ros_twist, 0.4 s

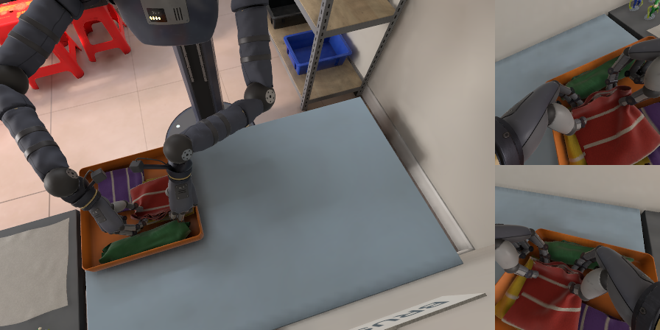R 626 -102 50, -32 47 -83, 94 25 -22, 22, tips 15 28 124, 24 65 125, 7 65 125, -10 40 66, -22 39 59. L 599 -11 44, -12 -37 -92, -94 -26 23, 22, tips 15 -28 124, 24 -65 125, 6 -66 125, -10 -41 66, -22 -39 60. Base. Camera 878 229 847, -45 -2 -89, 2 100 -3

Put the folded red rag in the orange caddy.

right_twist: {linear: {x: 0.011, y: 0.005, z: 0.005}, angular: {x: 0.00, y: 0.00, z: 0.00}}
right_gripper: {position: 0.022}
right_thumb: {thumb_x: 0.000, thumb_y: 0.000, thumb_z: 0.000}
right_index: {index_x: 0.000, index_y: 0.000, index_z: 0.000}
right_middle: {middle_x: 0.000, middle_y: 0.000, middle_z: 0.000}
right_ring: {ring_x: 0.000, ring_y: 0.000, ring_z: 0.000}
right_little: {little_x: 0.000, little_y: 0.000, little_z: 0.000}
left_twist: {linear: {x: 0.013, y: 0.002, z: 0.004}, angular: {x: 0.00, y: 0.00, z: 0.00}}
left_gripper: {position: 0.022}
left_thumb: {thumb_x: 0.000, thumb_y: 0.000, thumb_z: 0.000}
left_index: {index_x: 0.000, index_y: 0.000, index_z: 0.000}
left_middle: {middle_x: 0.000, middle_y: 0.000, middle_z: 0.000}
left_ring: {ring_x: 0.000, ring_y: 0.000, ring_z: 0.000}
left_little: {little_x: 0.000, little_y: 0.000, little_z: 0.000}
cmd_vel: {linear: {x: 0.000, y: 0.000}, angular: {z: 0.000}}
